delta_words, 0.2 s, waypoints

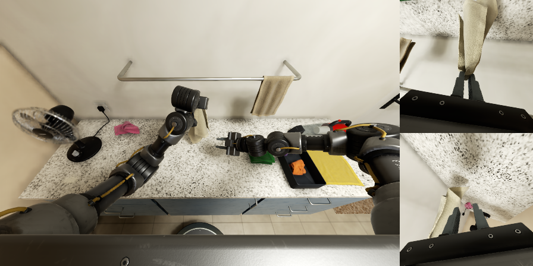R 101 584 419, -64 59 49, -13 55 -83, 30. L -5 392 514, 20 64 74, -97 0 25, 11. Base. Head 0 50. Camera 1042, 0 77 64, 100 0 0

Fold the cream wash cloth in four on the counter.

R up 2 away 6 tipnear 1 cw 5 tipleft 6 L right 0 tipaway 0 close 3 B500500500 E500500
